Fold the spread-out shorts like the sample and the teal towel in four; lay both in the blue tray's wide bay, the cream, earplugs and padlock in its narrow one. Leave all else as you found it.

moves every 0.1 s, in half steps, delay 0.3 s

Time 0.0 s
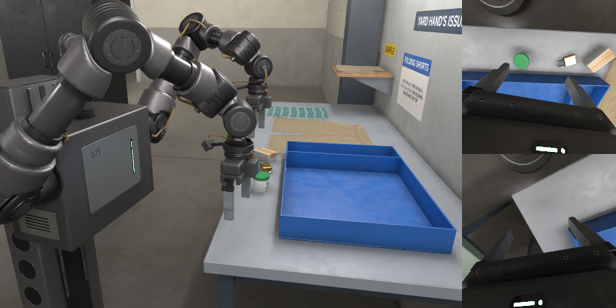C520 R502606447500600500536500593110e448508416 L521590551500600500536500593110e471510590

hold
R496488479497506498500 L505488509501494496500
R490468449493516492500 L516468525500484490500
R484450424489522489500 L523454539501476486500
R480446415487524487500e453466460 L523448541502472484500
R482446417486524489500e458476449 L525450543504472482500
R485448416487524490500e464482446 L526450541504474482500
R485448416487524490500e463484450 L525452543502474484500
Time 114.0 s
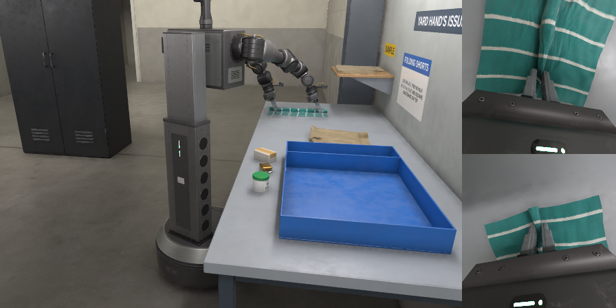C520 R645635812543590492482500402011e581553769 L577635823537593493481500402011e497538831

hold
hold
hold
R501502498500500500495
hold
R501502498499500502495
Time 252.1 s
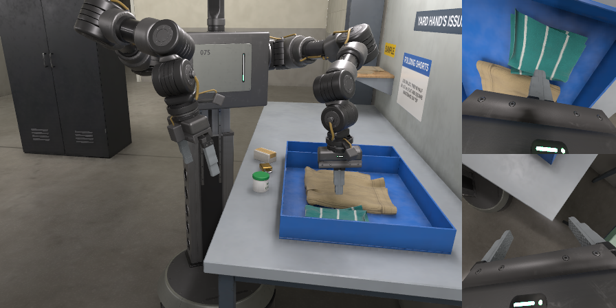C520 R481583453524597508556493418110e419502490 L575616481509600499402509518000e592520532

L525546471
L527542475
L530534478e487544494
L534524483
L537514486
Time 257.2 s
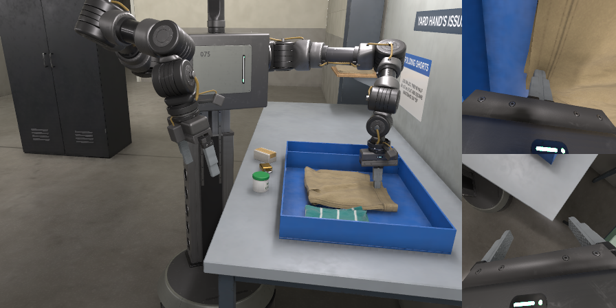C520 R481583453524597508556493418110e419502491 L622633531509600498402509518000e638531579

L500456503
L499436502
L496428499500500500540
L487422487500500500540
L477420474500500500540
L464418461502500501540e476446463
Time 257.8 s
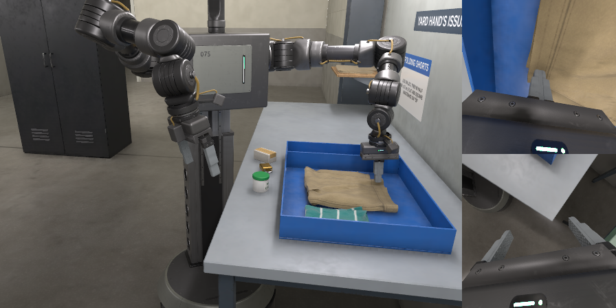C520 R481583453524597508556493418110e419502491 L622624531509600498402509518000e639525581

L456418452502500501540e464430451
L451420449501500498540e460426451
L452424452501500498540e453426453
L450426453500500500540e452432457
L449432457500500500535
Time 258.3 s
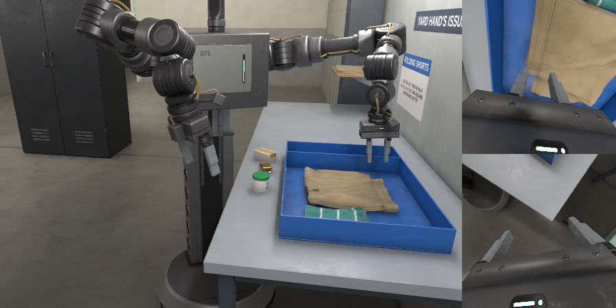C520 R481583453524597508556493418110e419502491 L615604523508600498402509518053e633511573

L451440459
L451448462e452452464
L458456467e454452471
L464464471
L477480484
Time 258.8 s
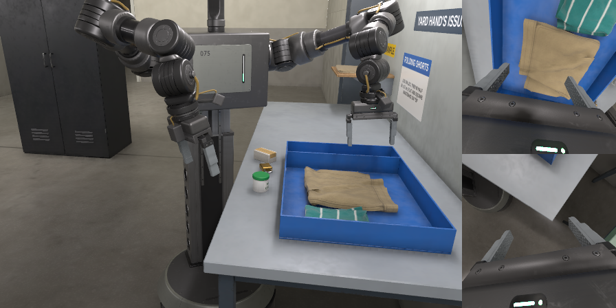C520 R481583453524597508556493418110e419502491 L602587512509600498402509518110e621497564

L492492494
hold
hold
hold
B499500502
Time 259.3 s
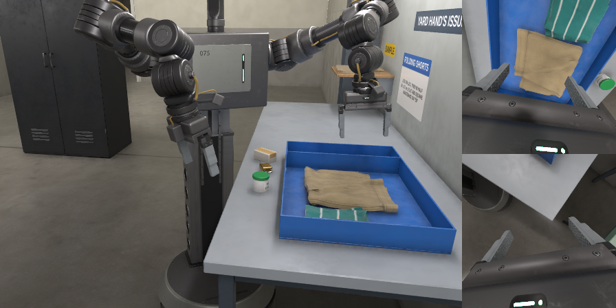C520 R481583453524597508556493418110e419502491 L596581507509600499402509518110e616492560

B498500508
B496500517
B493500527
R505498504 B490500536
L503500505 B488500544
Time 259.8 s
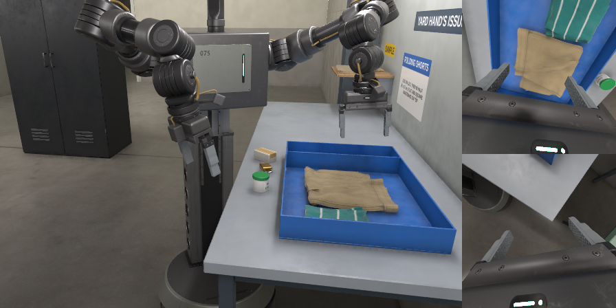C520 R482583453524597508557493418110e422502490 L597581509509600499402509516110e617492564

R503498502 B486499552
B484499559
B483499565
L500498503 B481499569
R500498503 B480499574
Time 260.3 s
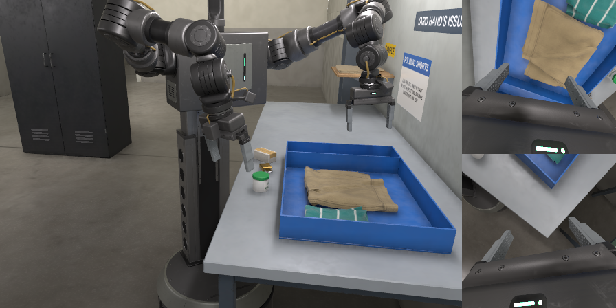C520 R506583461522597512569493428110e442502488 L610581534509600500400509501110e622493593

B479498578
B478498583
L500500503 B477498585
B477498584
B478498583
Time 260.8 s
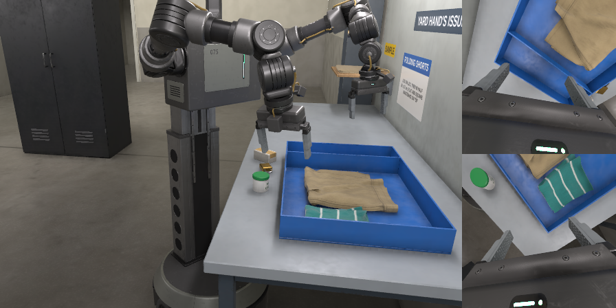C520 R542583482518597517586493449110e474502491 L623581580509600502404509475110e618492642

B478498582
B478498580
B478498578
B480498572
B482498568
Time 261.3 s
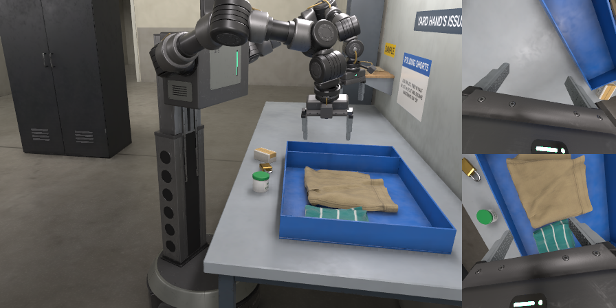C520 R575583517512597522597493478110e508502505 L623581636508600505416509446110e598493693

L500500497 B483499562
B485499556
B487499549
R500500497 L500498497 B489499542
R500500497 B491499534
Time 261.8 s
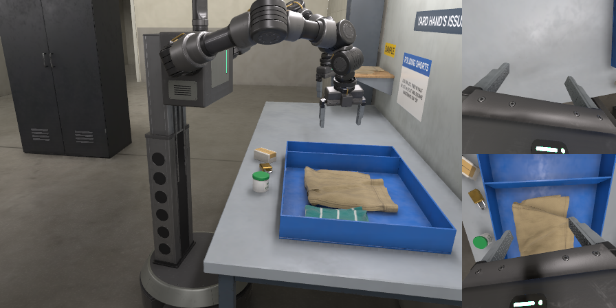C520 R594583555505597524600493505110e530502522 L608581682506600507434509426110e573493727

L500500497 B493499524
L501500496 B496499515
R499502494 L502500494
hold
hold
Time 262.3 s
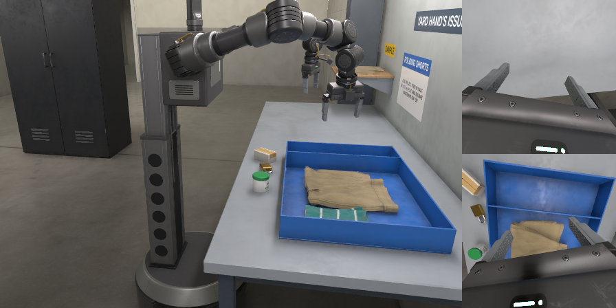C520 R598583572503597525598493516110e538502532 L598581699505600507442509419110e558493740

hold
hold
hold
hold
hold
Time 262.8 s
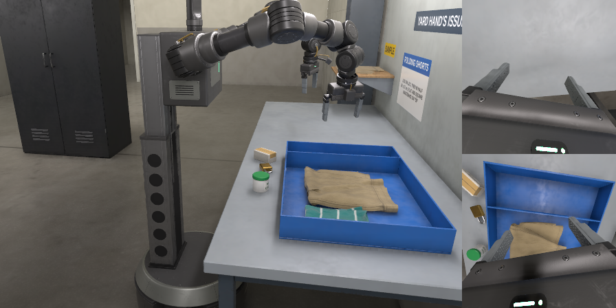C520 R598583571503597525598493516110e538502532 L598581699505600507443509419110e558493740

R482500491497502500472 B500500500
R461500482496506502500
R444500471496510502500
R436504468493510502500
R429508464493510502500
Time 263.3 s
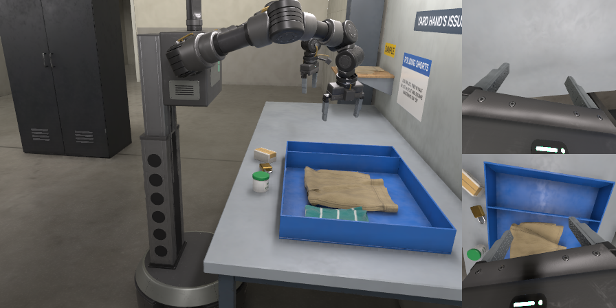C520 R596583571503597524599493516106e536501529 L598581699505600507443509419110e558493740

R426510462492512504500
R421512461492512504500
R417514460492512504500
R412518456492512504500
R411520455490514503500
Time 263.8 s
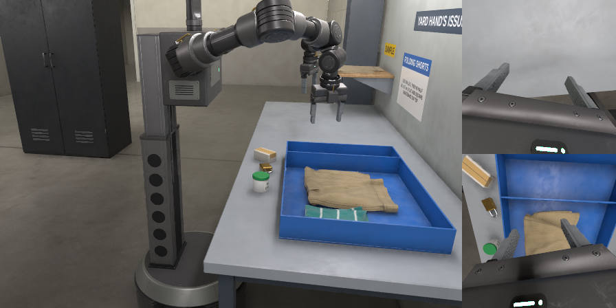C520 R579585562503598518600496506082e526501515 L598581699505600507443509419110e558493740

R412522456490514503500
R412524456492514504500e447508458
R411528455491514505500e448510459
R411530455491514505500e449514462
R412536456490512503500
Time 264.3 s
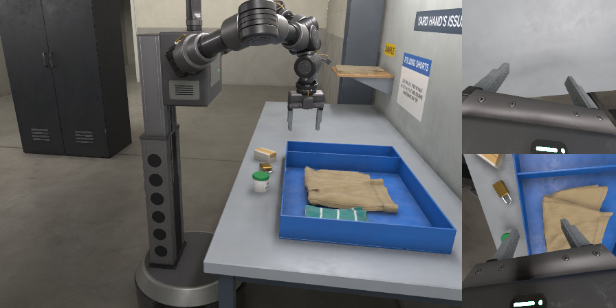C520 R555590550503600509600498493082e512503502 L598581699505600507443509419110e558493740

R415542459490512503500
R426544464493510502500
R435548469495508503500
R450550476
R462552483
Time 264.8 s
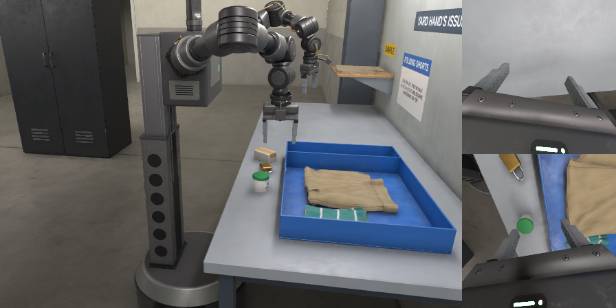C520 R536599540501600502599499484082e500510493 L598581699505600507443509419110e558493740

R473554489
R481552492e498528496
R488534496
hold
hold
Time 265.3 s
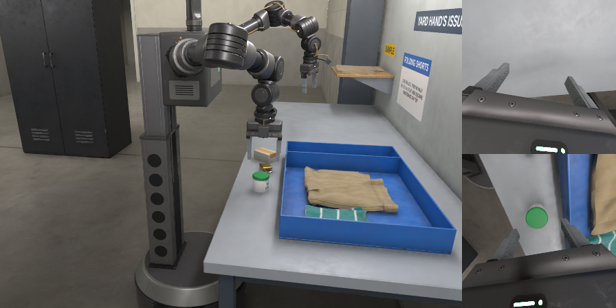C520 R525613535500600500598500481082e495519489 L598581699505600507443509419110e558493740

hold
hold
hold
R503500500
hold
hold
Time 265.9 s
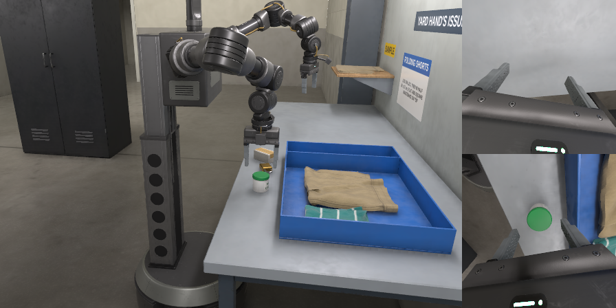C520 R524615535500600500598500481082e495519489 L598581699505600507443509419110e558493740

hold
R500524500
R500548503
R500562503e516552502
R502560501
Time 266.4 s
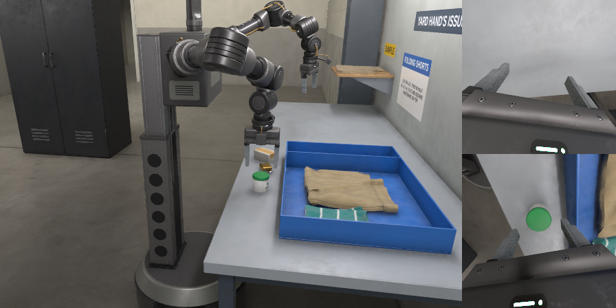C520 R525616535500600500598500481082e496520489 L598581699505600507443509419110e558493740

R500546500
R500530500
R499520502
R499518502
R500512500
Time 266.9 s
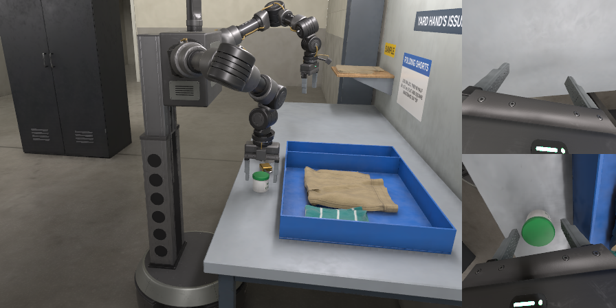C520 R525629535500600500598500481082e499530489 L598581699505600508443509419110e558493740

hold
R500500500
R499500502500500500496
hold
hold
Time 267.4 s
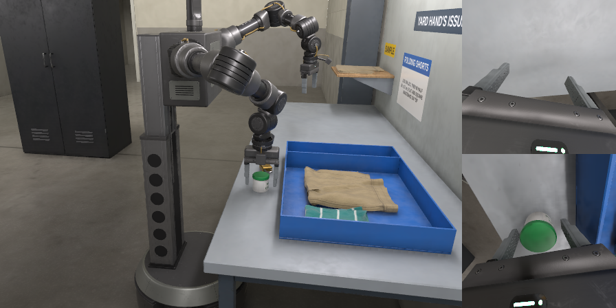C520 R525632535500600500598500481082e499531489 L598581699505600507443509419110e558493740

R501498498500500500496
hold
R500500500498500499496
hold
R499500502500500500496
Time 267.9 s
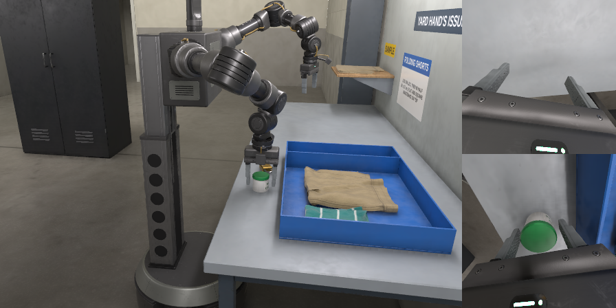C520 R525631535500600500598500481074e499531489 L598581699505600507443509419110e558493740

hold
R500500500500500500496
hold
R500500500500500500496
hold
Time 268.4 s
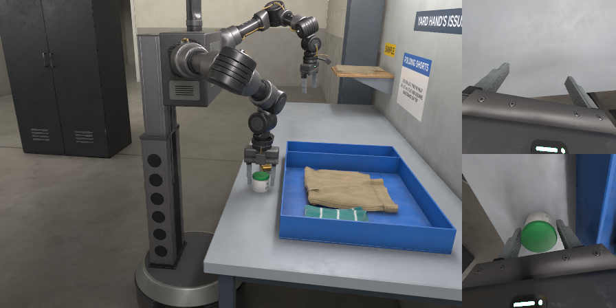C520 R525632535500600500598500481062e499531490 L598581699505600507443509419110e558493740

R500498500500500500496
hold
R500500500500500500496
hold
R500500500500500500496
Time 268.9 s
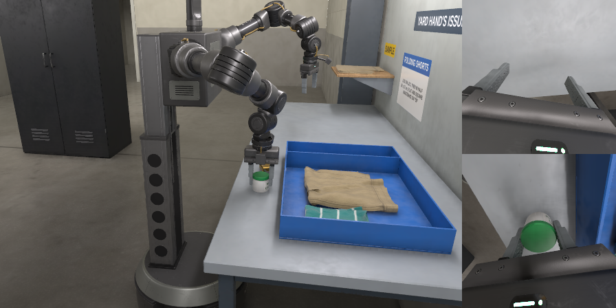C520 R525631535500600500598500481052e499531490 L598581699505600507443509419110e558493740

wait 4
R500482500
R499464502
R500450503
R501446506
R503444510
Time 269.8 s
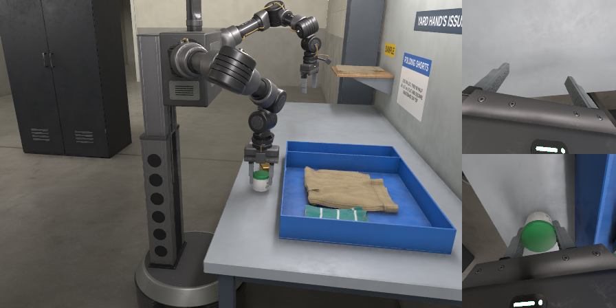C520 R525628535500600500598500481052e498529489 L598581699505600508443509419110e558493740

R508444516
R518444532
R527446547
R535458556
R538472558
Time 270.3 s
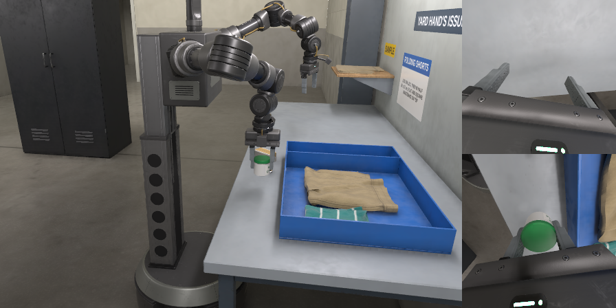C520 R526614539500600500598500481052e500522490 L598581699505600508443509419110e558493740

R543484562
R547490563
R552492564
R558492566
R559494570e568486569
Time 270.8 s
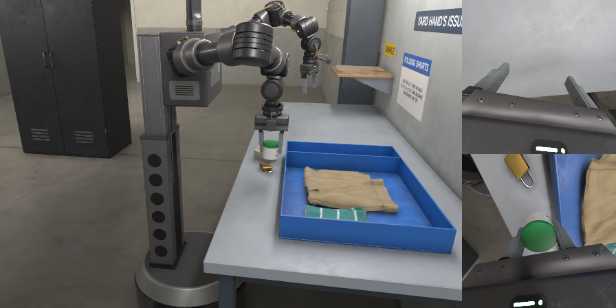C520 R536608553500600500598500481052e517515502 L598581699505600508443509419110e558493740

R559496570
R558496566
R558498566
R558500566
R553500565
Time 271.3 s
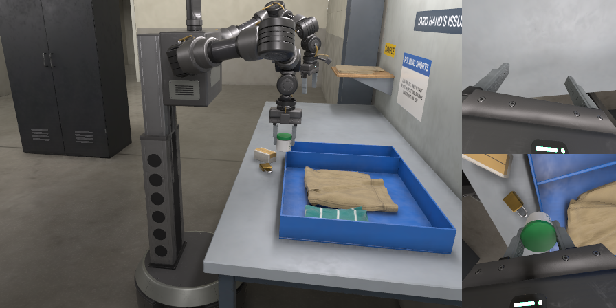C520 R551607570500600500598500481052e533513518 L598581699505600507443509419110e558493740

R552500564
R550502560
R545504553
R540506547
R532510540
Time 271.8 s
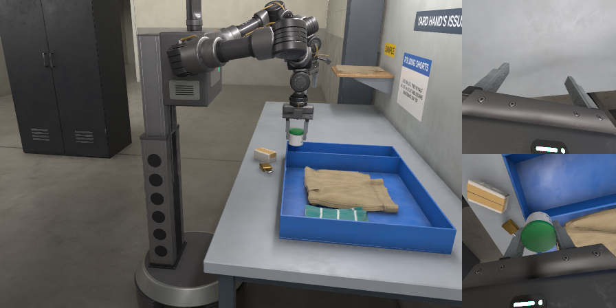C520 R565607587500600500598500481052e544514535 L598581699505600507443509419110e558493740

R525516533
R519526525e514514531
R514532518
R508524509
R505510504
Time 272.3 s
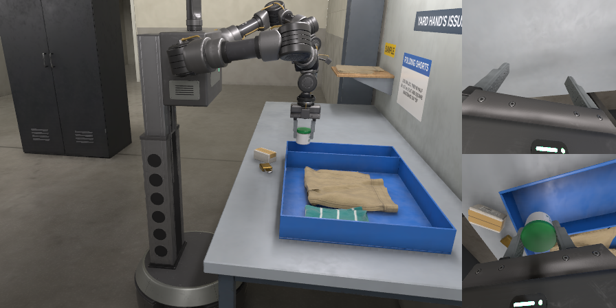C520 R572611596500600500598500481052e549517546 L598581699505600507443509419110e558493740

R502500501
hold
hold
hold
R500522497
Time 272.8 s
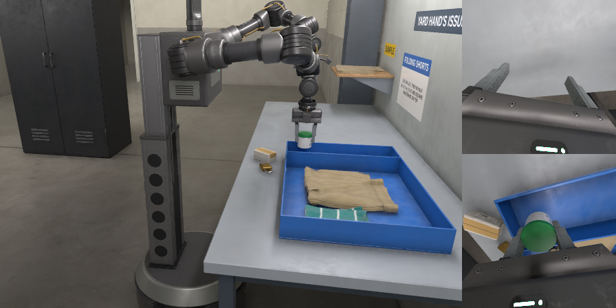C520 R574614598500600500598500481052e550519548 L598581699505600507443509419110e558493740

R498544496
R498560493
R499558494
R500548497
R498534499
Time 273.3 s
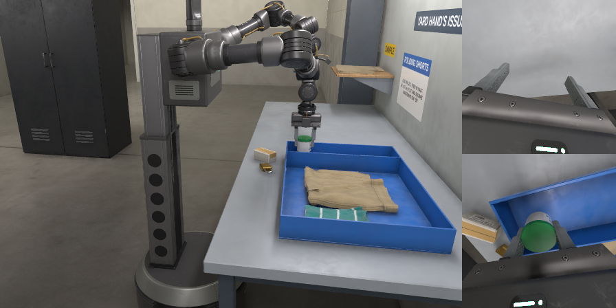C520 R573621597500600500598500481052e550524548 L598581699505600507443509419110e558493740

R498520499
R497512500
R499506502
R500504500
R500502500
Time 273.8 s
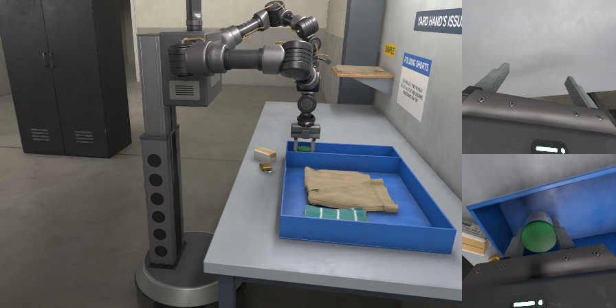C520 R573630597500600500598500481052e551530549 L598581699505600507443509419110e558493740

hold
hold
R500502500500500500516
hold
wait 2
R500488500
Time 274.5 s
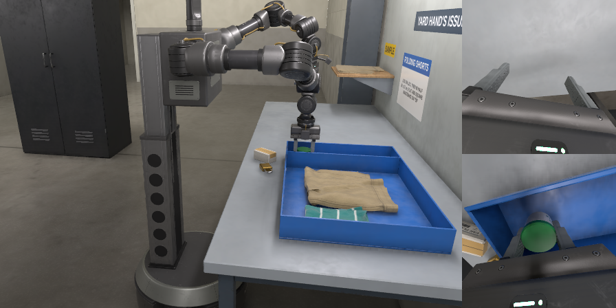C520 R573630597500600500598500481064e551531549 L598581699505600507443509419110e558493740

R500468500
R500450500
R498446499
R500444500
R500446500
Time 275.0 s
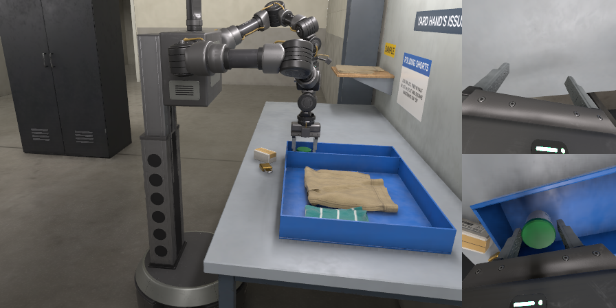C520 R573625597500600500598500481068e551527548 L598581699505600507443509419110e558493740

R500456500
R498476499
hold
hold
hold
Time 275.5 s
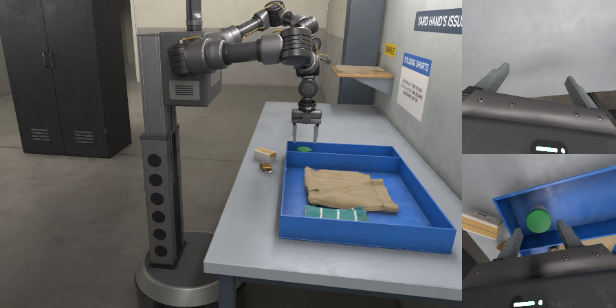C520 R573614597500600500598500481068e549520547 L598581699505600507443509419110e558493740

R488496506500492500507
R473492512500482500500
R462490513500474500500
R459490513500472500500e498480503
R456490514500470500500e499484504
R453492514500468500500e499486504
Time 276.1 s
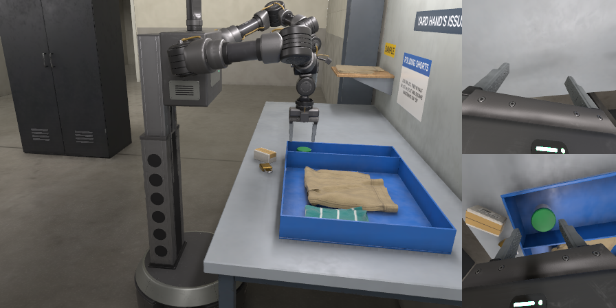C520 R568612599500600500600500494075e549518547 L598581699505600507443509419110e558493740

R452494513500466500500
R452498513500466500500
R449498513500464500500
R447502512500462503500
R447504512500462503500
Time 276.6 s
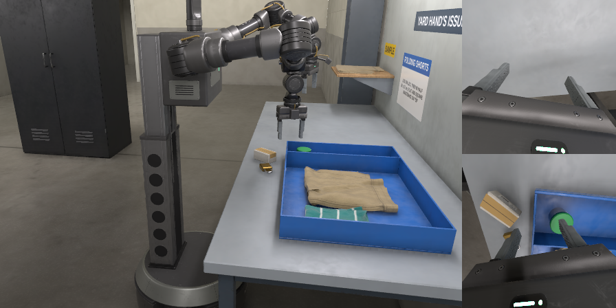C520 R557611602501600500598499519075e549515548 L598581699505600507443509419110e558493740

R447508512500462500500
R450510512500464500500
R454514510500466500500
R461518507500472500500
R464524507500478500500
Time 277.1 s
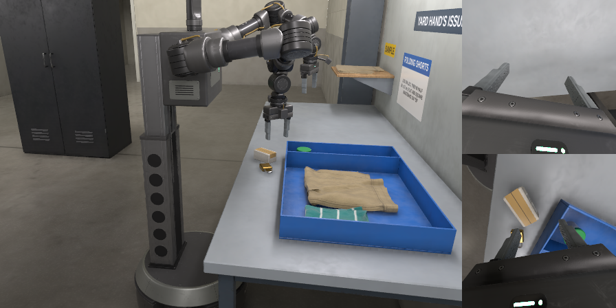C520 R544612605500600500587500550075e550516551 L598581699505600507443509419110e558493740

R471534505499484502500
R476540504500486500500
R485530503
hold
hold
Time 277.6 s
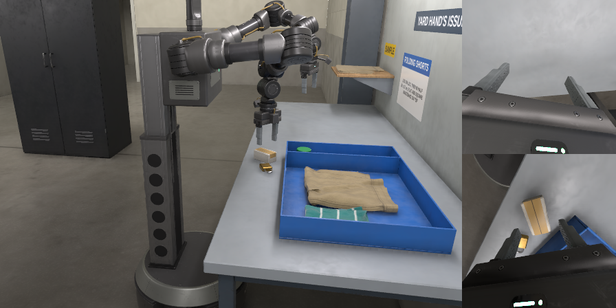C520 R536619606500600500576500565075e552522555 L598581699505600507443509419110e558493740

hold
R501516498
R503534500e503522502
R501544498e503532502
R503542500
R500536500
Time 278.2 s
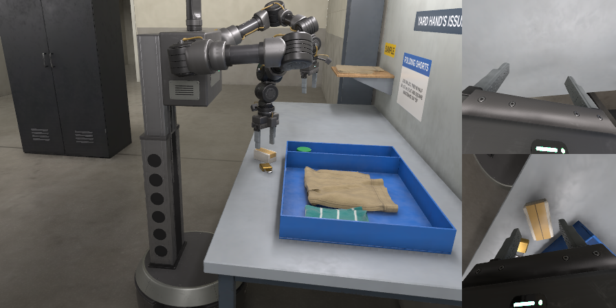C520 R535623606500600500575500566075e553526556 L598581699505600507443509419110e558493740

R500526500
R500522500
R500518500
R500512500
R500504500
